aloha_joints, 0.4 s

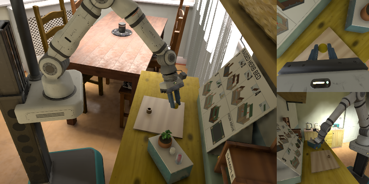R joints 15 32 107 -41 30 -98, 602 -222 125, 20 -40 -90, -89 -45 1, 28. Torso joints 535. Camera 226 -959 761, 20 79 -58, 98 -21 6
[0.262, 0.550, 1.863, -0.724, 0.529, -1.709, 0.26, 0.535]

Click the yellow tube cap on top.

[0.370, 0.496, 1.804, -0.759, 0.651, -1.667, 0.00, 0.535]
